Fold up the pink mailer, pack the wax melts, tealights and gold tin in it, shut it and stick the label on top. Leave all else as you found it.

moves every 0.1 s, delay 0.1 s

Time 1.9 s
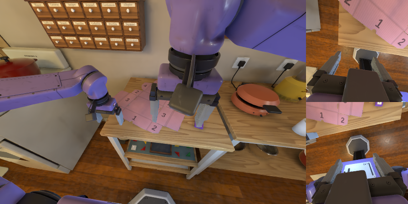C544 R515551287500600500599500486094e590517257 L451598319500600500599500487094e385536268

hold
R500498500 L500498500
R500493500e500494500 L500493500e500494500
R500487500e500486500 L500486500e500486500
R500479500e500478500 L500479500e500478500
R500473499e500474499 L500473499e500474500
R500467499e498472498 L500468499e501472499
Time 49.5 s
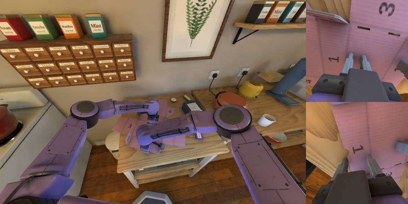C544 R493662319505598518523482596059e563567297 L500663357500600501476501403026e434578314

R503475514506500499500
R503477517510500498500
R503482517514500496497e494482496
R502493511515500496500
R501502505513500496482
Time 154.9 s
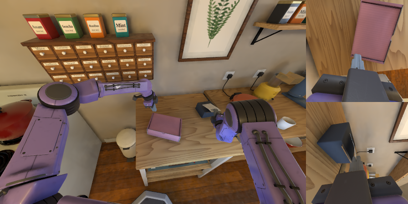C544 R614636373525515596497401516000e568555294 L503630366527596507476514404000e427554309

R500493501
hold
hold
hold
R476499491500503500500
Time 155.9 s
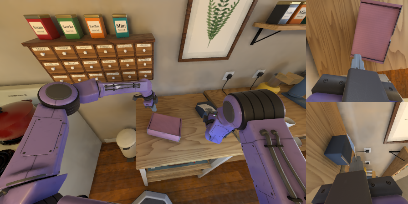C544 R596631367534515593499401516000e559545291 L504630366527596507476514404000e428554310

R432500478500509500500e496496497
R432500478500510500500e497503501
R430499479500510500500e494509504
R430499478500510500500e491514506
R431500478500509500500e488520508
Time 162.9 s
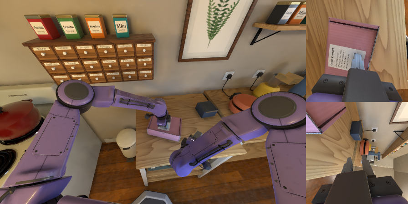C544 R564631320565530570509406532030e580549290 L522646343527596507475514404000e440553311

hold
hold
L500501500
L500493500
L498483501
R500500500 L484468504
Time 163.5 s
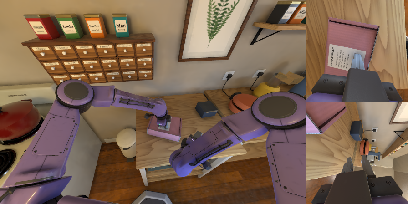C544 R564631320565530570509406532030e580548289 L522643343527596507475514404000e439551310

L466459507500500500510
L445462512500500500507e446486487
L432471515500500500511
L424480517
L423483518499501500508
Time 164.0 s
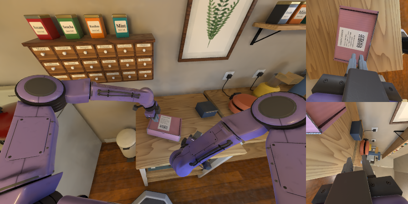C544 R564631320565530570509406532030e580549290 L500629348527596508476515404011e418546304

L423483517
L428484516500500501508e451509476
L449489511500500501500e467508482
L474495506500500501504
hold
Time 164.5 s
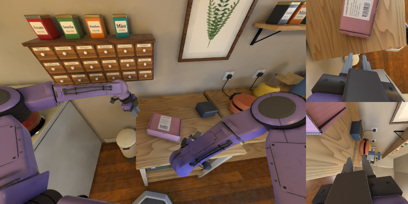C544 R565631320565530570509406532030e581549290 L474623354528596507475514404030e400548295

hold
hold
hold
hold
hold
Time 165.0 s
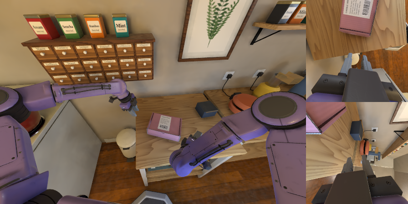C544 R564631320565530570509406532030e580549290 L473623354527596507475514404030e399548295

hold
hold
hold
hold
hold
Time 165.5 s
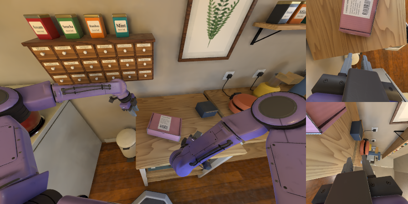C544 R564631320565530570509406532030e580548290 L473623354527596507475514404030e399548295

hold
hold
hold
hold
hold
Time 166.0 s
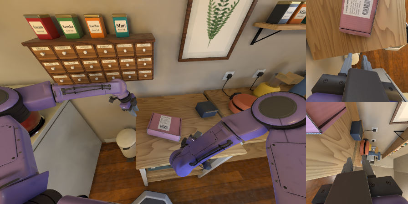C544 R564631320565530570509406532030e580548290 L473623354527596507475514404030e399548295

hold
hold
hold
hold
hold
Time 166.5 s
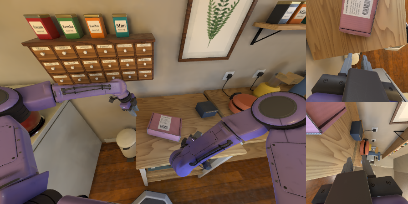C544 R564631320565530570509406532030e580548290 L473623354527596507475514404030e399548295

done
